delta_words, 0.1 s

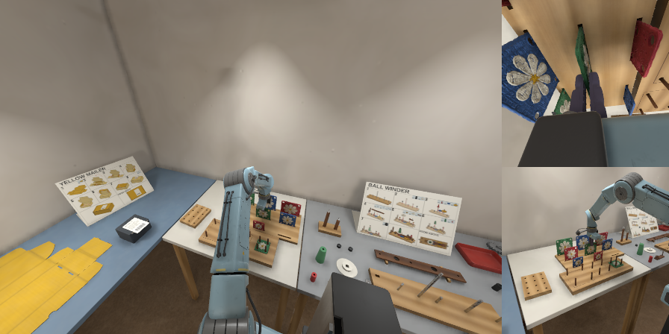R 77 719 758, 0 100 0, -35 0 -94, 6. Base. Camera 817, 0 50 87, 100 0 0

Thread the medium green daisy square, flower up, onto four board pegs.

R up 14 close 6 B500500500
